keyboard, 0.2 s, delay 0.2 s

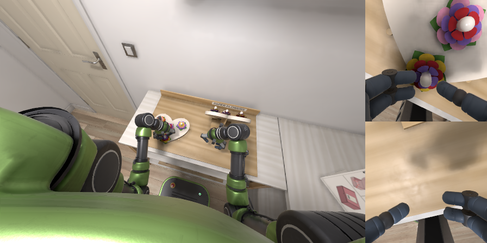R 172 700 263, 0 100 0, 90 0 -44, 42, tips 0 -30 130, 12 29 131, -12 29 131. L -116 744 331, 0 100 0, 98 0 19, 25, tips 0 22 129, 12 -21 130, -12 -21 131. Base. Camera 811, 0 86 51, 100 0 0

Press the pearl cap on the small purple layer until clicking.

R> x1 L> d16 f3 w3
